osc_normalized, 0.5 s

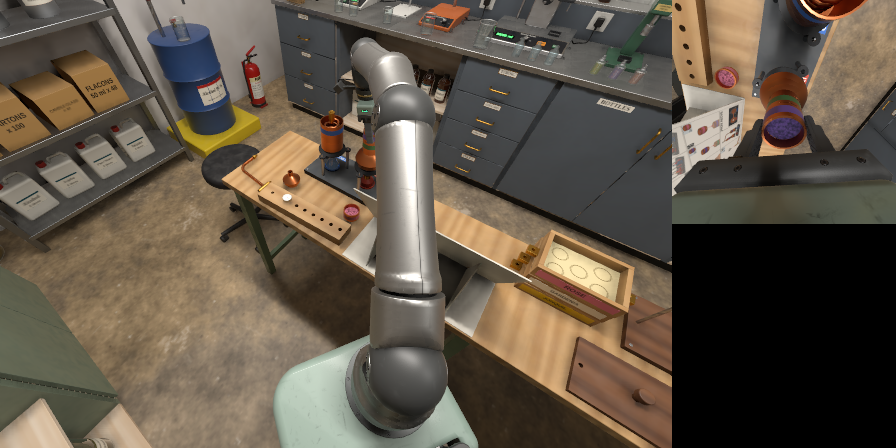R 664 -258 239, -11 -15 -98, 79 -61 1, 55. Base. Head -21 53. Camera 2 123 765, 56 -22 -80, -36 -93 0

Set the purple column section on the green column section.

[0.000, -0.001, -0.014, 0.000, 0.000, 0.000, 0.17, 0.000, 0.000, 0.000, 0.000, 0.000]
